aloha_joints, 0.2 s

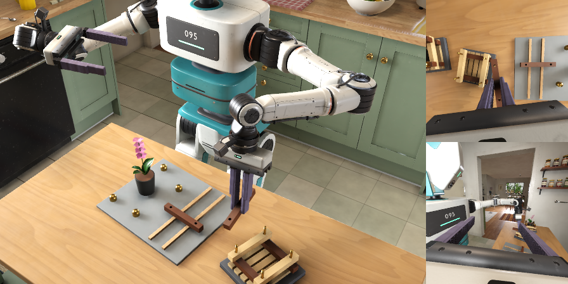R joints 63 37 -36 89 -36 82 -47, 412 -54 383, -37 93 -7, 93 35 -13, 128. L joints 96 72 -89 106 -95 91 38, 461 402 132, 15 8 -99, 8 -99 -6, 17. Torso joints 398. Base. Camera 1130 837 952, -62 -48 -61, -61 80 -1
[1.678, 1.264, -1.555, 1.847, -1.654, 1.589, 0.656, 0.13, 1.104, 0.647, -0.629, 1.553, -0.635, 1.437, -0.828, 1.00, 0.398, 0.000, 0.000, 0.000]

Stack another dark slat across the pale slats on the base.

[1.683, 1.283, -1.546, 1.807, -1.687, 1.630, 0.941, 0.00, 1.104, 0.647, -0.630, 1.553, -0.636, 1.438, -0.829, 1.00, 0.398, 0.000, 0.000, 0.000]
